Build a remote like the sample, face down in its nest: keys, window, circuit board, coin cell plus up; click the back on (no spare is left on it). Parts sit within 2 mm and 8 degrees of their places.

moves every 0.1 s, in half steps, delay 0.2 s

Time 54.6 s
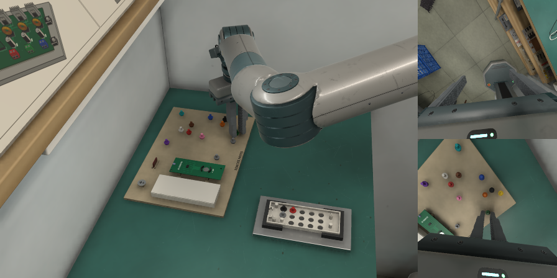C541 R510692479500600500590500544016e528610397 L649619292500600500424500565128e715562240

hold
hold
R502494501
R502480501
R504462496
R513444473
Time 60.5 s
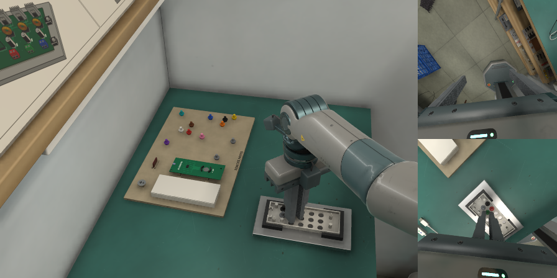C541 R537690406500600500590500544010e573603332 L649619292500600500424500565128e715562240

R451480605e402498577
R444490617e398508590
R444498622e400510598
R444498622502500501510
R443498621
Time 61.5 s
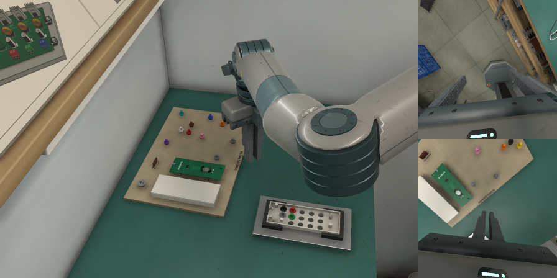C541 R515684450501600500590499544010e536605372 L649619292500600500424500565128e715562240

R445496620
R445496620
R445498620
R447498612
R452502601
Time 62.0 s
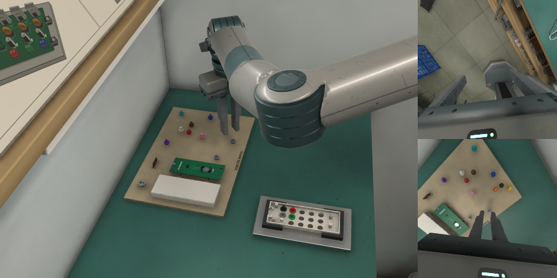C541 R503684476501600499590499544020e526606399 L649619292500600500424500565128e715562240

R463506580
R475510555
R484510532
R492510516
R496508507
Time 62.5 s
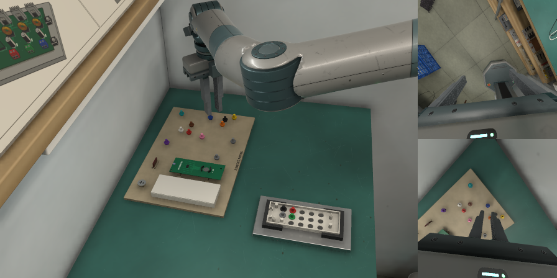C541 R494685495501600499590500544020e524606418 L649619292500600500424500565128e715562240

R501508503
hold
hold
hold
hold
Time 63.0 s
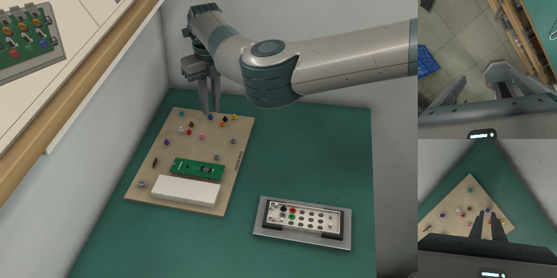C541 R493687496500600500590500544020e524607419 L649619292500600500424500565128e715562240

hold
hold
R503496499
hold
hold
R503496499
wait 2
R503508499500500500496
R503518499
R503522499
R502520501
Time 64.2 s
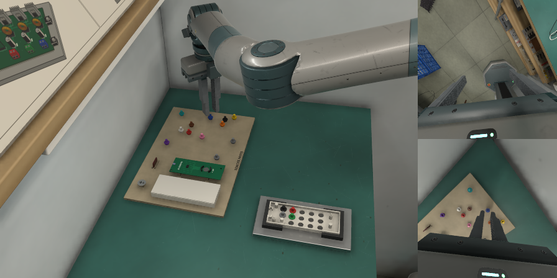C541 R493688496500600500590500544016e524608418 L649619292500600500424500565128e715562240

R504512502
R504506502
hold
R503500499
hold
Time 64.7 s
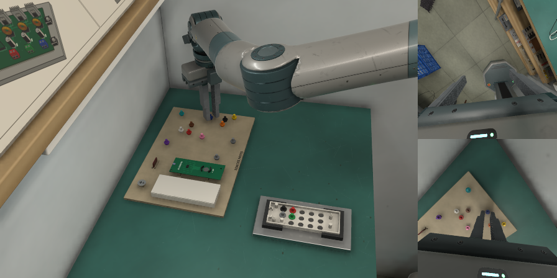C541 R493692496500600500590500544016e525610419 L649619292500600500424500565128e715562240

hold
hold
R502496501502500501484
hold
hold
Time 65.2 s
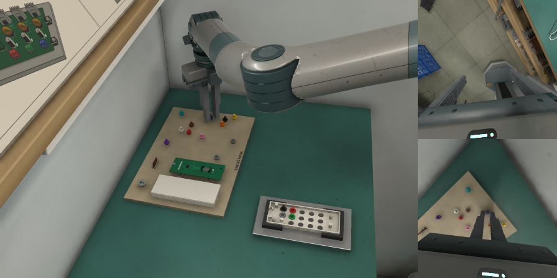C541 R493692496500600500590500544016e525610419 L649619292500600500424500565128e715562240

hold
R503496499
R503482499
R504462496
R515442474e498478463
R527436444e501478434
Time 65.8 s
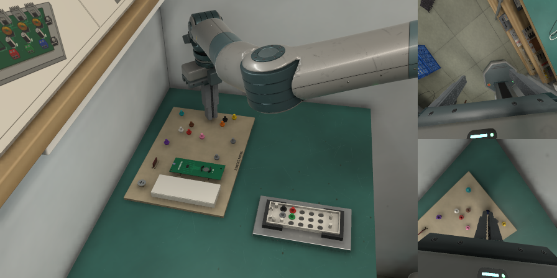C541 R493690496500600500590500544005e524609418 L649619292500600500424500565128e715562240

R542450409
R553472388
R559488375
R561496372
R561498372
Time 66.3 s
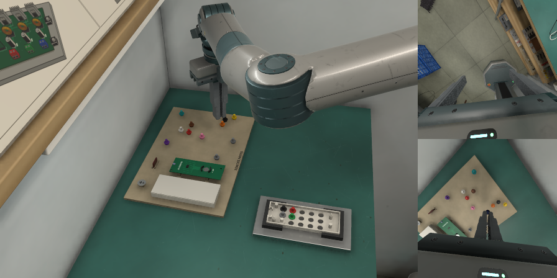C541 R501681478499600501590501544005e527605397 L649619292500600500424500565128e715562240

R561500372
R563500373
R563500373
R561498372
R561498372
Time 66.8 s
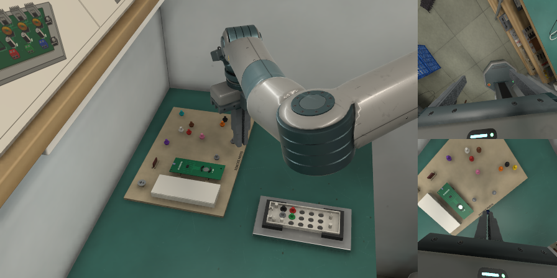C541 R513681453499600501590500544005e535603374 L649619292500600500424500565128e715561240

R560498374
R560500374
R560500374
R559500375
R557502385498500499500
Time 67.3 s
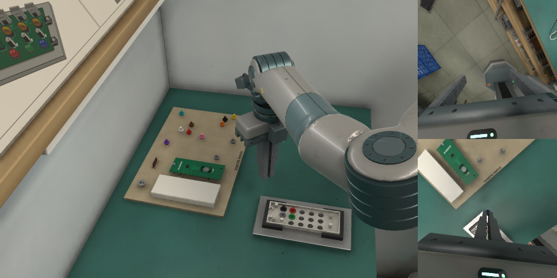C541 R525681425499600501590500544005e552601349 L649619292500600500424500565128e715561240

R550508398
R536516426
R523522453
R510522480
R504520493
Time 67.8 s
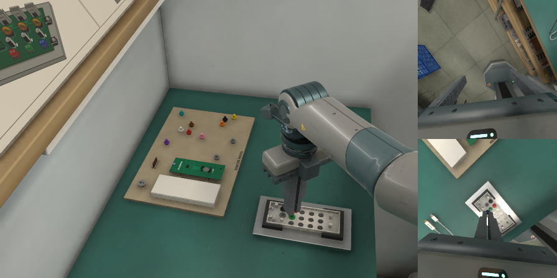C541 R535682403500600501590500544005e574599330 L649619292500600500424500565128e715561240

R500514500
R499508502
R501504503
hold
hold
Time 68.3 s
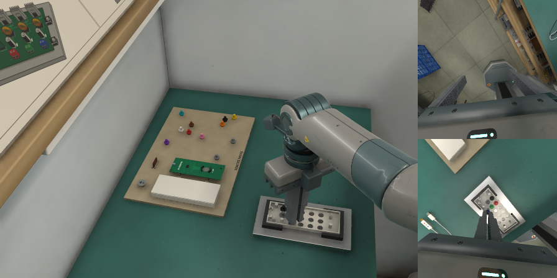C541 R536686401500600500590500544005e577601329 L649619292500600500424500565128e715561240

hold
hold
hold
hold
R498500504
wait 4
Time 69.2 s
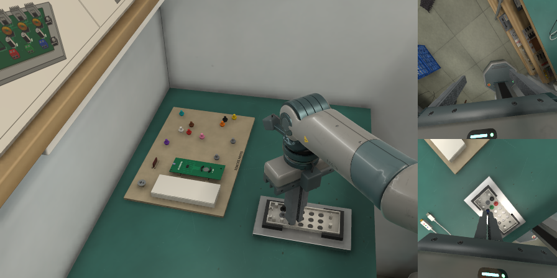C541 R536686401500600500590500544005e577602329 L649619292500600500424500565128e715561240

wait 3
R501504503
R503508504
R503512504
R501512503
R501512503
R502510501
R502508501
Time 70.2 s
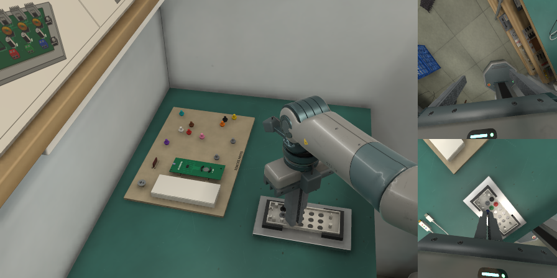C541 R536689401500600500590500544005e577604330 L649619292500600500424500565128e715561240

hold
R501502503
hold
hold
hold
R500500500500498500510
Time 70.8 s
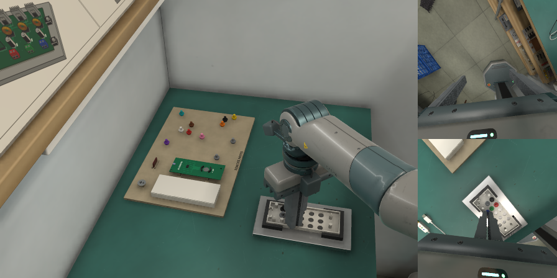C541 R536690401500600500590500544005e577605330 L649619292500600500424500565128e715561240

R500500500500498500505
hold
R501500503
R501492503
R501476503
R492464521
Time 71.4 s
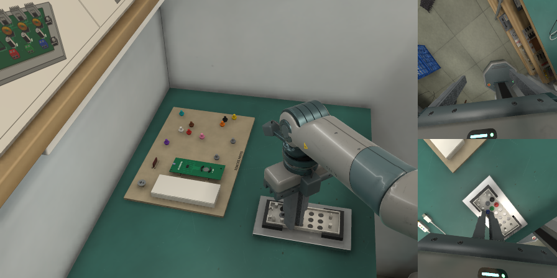C541 R536690401500600500589500545010e577605330 L649619292500600500424500565128e715561240

R479460556e446478529
R466470592e408488560
R456482617e391504580
R452494626498502499510e391516591
R450498629e395520600
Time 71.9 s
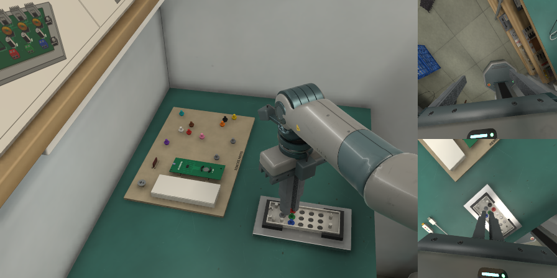C541 R532684411500600500589500545010e564601338 L649619292500600500424500565128e715562240

R450498629e401518605
R450498629e410518610
R450498629e419516610
R450498629e427512611
R452498628
